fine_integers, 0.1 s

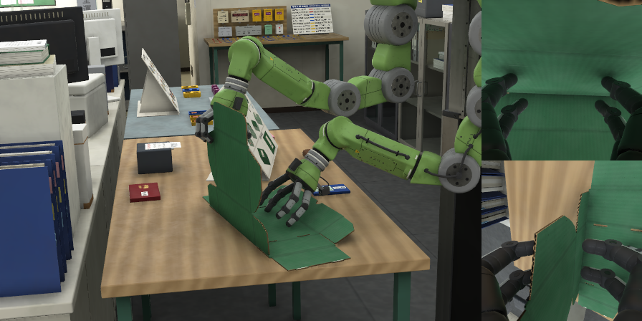R 619 -185 178, 41 10 -91, -91 3 -41, 44, tips 18 -30 130, 18 30 131, -18 30 130, -18 -31 131. L 524 -49 28, 72 -1 -70, 1 100 -1, 103, tips 17 56 146, 18 -62 146, -18 -54 147, -18 54 147. Base. Camera 1264 1433 605, -39 -88 -26, -91 41 -4
61890,-18508,17785,-19326,19550,-3076,4437,1843,-3009,13030,1842,3028,13081,-1842,3042,13011,-1842,-3068,13057,52407,-4928,2815,86,23403,-130,10296,1734,5648,14641,1842,-6247,14607,-1842,-5355,14721,-1842,5397,14738,0,0,0

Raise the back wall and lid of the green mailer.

67121,-18670,17571,-19079,20723,-3061,4462,1843,-3054,13112,1842,3050,13089,-1842,3064,13019,-1842,-2997,13056,52378,-4433,1103,136,23573,-86,8607,1867,4741,14729,1842,-4417,14808,-1842,-4382,14770,-1842,4366,14787,-3,23,-4
